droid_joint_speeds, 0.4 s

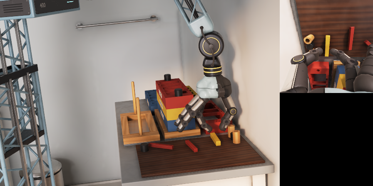R joints 10 75 9 81 -20 25 167, 777 -51 65, 0 0 -100, -92 -39 0, 23, tips 0 -24 176, 30 124 157, 0 22 178, -30 125 157. Torso joints 818. Base. Camera 1042 -1423 537, -35 91 -24, 94 34 -9

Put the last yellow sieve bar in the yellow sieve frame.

[-0.01, 0.01, -0.01, -0.02, 0.02, 0.00, -0.01, 0.85, 0.000, 0.000, 0.000, 0.000, 0.000, 0.000, 0.000, 0.000, 0.000, 0.000, 0.000, 0.000, 0.000, 0.000, 0.000, 0.000]
